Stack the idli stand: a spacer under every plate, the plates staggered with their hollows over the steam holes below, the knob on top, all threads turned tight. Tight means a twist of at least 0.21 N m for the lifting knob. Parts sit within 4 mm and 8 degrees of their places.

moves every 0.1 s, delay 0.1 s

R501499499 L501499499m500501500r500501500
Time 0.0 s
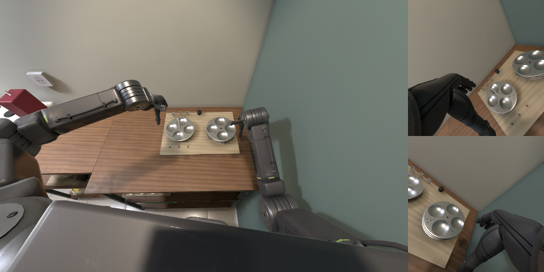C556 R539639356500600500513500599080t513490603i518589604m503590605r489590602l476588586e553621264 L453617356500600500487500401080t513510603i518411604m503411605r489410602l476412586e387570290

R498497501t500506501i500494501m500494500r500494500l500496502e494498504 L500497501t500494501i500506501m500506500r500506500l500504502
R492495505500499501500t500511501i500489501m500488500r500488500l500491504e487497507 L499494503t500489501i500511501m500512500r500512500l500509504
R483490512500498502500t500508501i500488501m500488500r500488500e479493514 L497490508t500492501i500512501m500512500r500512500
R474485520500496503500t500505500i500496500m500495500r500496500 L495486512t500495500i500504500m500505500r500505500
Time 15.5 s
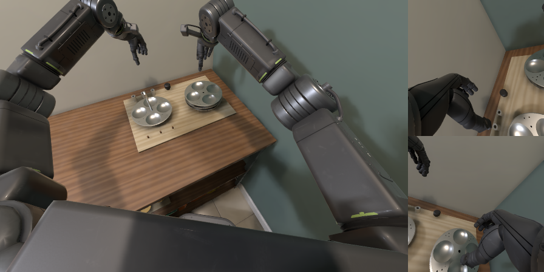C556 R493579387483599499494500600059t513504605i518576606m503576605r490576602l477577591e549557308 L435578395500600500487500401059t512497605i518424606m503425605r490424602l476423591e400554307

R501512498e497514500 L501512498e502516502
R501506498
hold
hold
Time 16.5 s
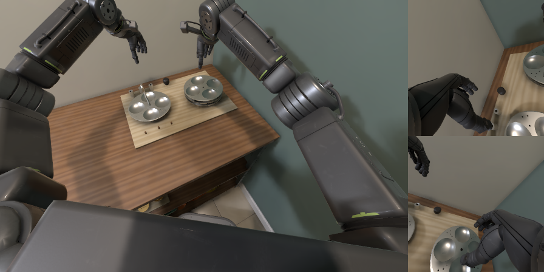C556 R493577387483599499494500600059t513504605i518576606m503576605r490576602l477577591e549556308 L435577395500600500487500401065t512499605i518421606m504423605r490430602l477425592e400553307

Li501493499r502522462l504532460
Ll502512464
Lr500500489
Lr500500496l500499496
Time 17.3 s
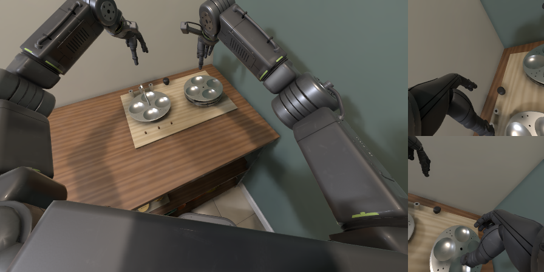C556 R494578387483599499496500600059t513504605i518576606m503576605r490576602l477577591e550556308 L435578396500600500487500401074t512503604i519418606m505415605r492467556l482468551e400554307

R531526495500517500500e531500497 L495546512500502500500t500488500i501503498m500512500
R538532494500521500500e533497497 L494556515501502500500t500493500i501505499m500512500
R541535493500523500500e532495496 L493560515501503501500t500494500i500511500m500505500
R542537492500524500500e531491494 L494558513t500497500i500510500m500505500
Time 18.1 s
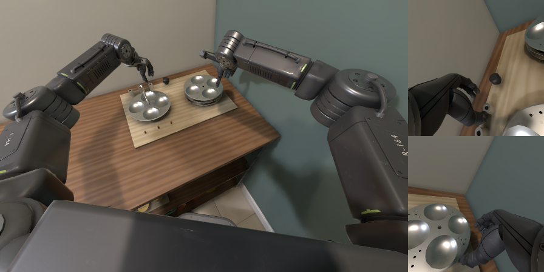C556 R515597384484598507538499592059t513504605i518576606m503576605r490576602l477577591e569552306 L431608404500600500483500401037t513484604i520433606m505435605r492467555l482467550e405565309

R510523497 Lt500501500i500501500m500501500r500499500l499500500
R504514498 Li500498501
Lr500500501l500500501
hold
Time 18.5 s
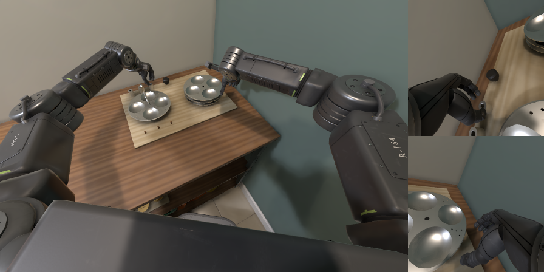C556 R520606383485599508547500588059t513504605i518576606m503576605r490576602l477577591e571555305 L431612404500600500483500401031t513481604i520438605m505438605r492466555l482467550e406567309

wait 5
R501499500
L501499498
hold
hold
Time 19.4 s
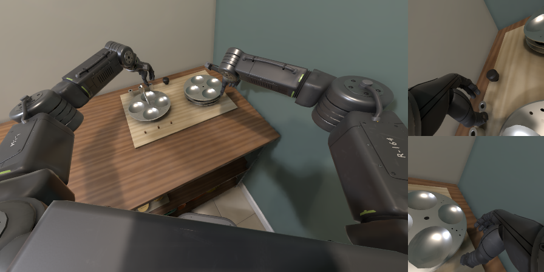C556 R520606384485599508547500588059t513504605i518576606m503576605r490576602l477577591e570555305 L431612404500600500483500401036t513485604i520436606m505436605r492466555l482467550e406567309

L501505498t500498500i500503500m500501500
L500511498t500492500i500508499m500507500
L500516498t500488500i500512499m500512500
L500517498t500489500i500506500m500511500
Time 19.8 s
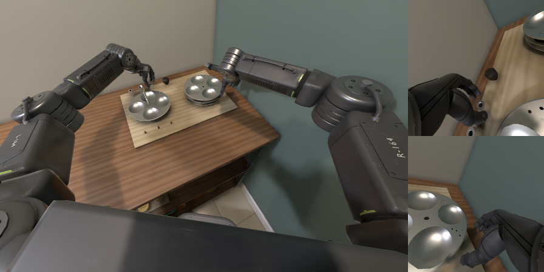C556 R520606384485599508547500588059t513504605i518576606m503576605r490576602l477577591e570555305 L431615404500600500483500401028t513481604i520441605m505440605r492466555l482467550e406568308

L501512498t500497500i500504500m500505500
Lt500497500i500503500m500503500
Lt500498499i500501499m500502499
Lt501493498i500502499m500504498r500500498l501500498
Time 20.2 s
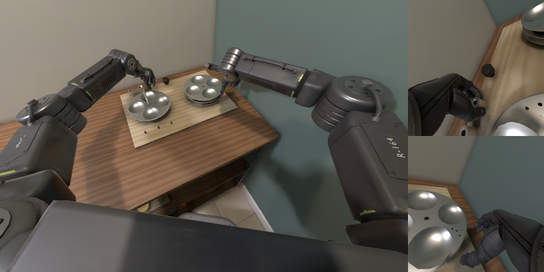C556 R520606384485599508547500588059t513504605i518576606m503576605r490576602l477577591e570555305 L431618404500600500483500402015t513475605i520448605m505447605r492466555l482467550e407570308

Lt501490497i499503499m499505498
Lr500500497
Lt500490497i499504499m500506498l501500498
Lt500493498r500500498
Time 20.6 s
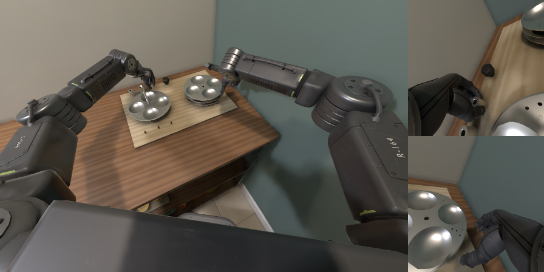C556 R520606384485599508547500588059t513504605i518576606m503576605r490576602l477577591e570555305 L431619404500600500483500402013t513473604i519448605m505447605r492466553l483467548e407570308

Lt499495499i500502500m500505499r500500498l500500498
Lr500500498l500500498
Lr500500498
Lt500493498m500504498r500500498l500499498
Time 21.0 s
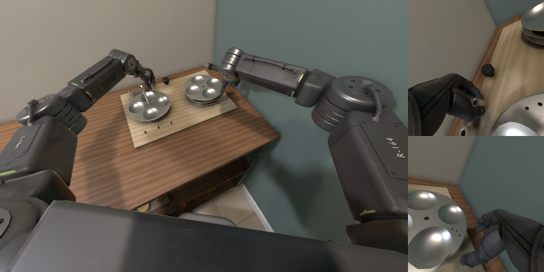C556 R520606384485599508547500588059t513504605i518576606m503576605r490576602l477577591e570555305 L431619404500600500483500402013t513474604i519449605m505448606r492467550l482467545e407570308

L500493499
L501486498
R500499498 L502477495r500499499l500499499
L503471490
